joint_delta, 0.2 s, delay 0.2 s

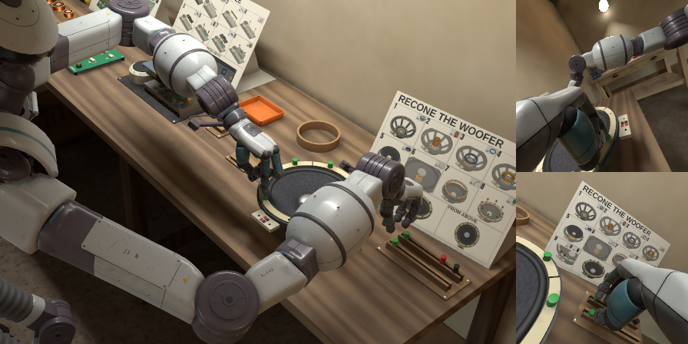R joints 92 38 -55 78 59 -63 11, 938 -225 101, 5 3 -100, 93 36 6, 18, tips 21 39 153, 34 78 155, 9 78 155. L joints 111 45 -91 120 57 -34 37, 655 -63 144, 12 -33 -94, -57 75 -34, 0, tips 29 -54 100, 25 -62 154, 8 -55 93. Torso joints 426. Base. Camera 215 -1285 1172, 26 75 -60, 95 -30 3

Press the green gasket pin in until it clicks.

R466493498488480539495501t500500500i500500500m500500500 L494498496495496500498500t501499500i501504499m500500500 B500500500
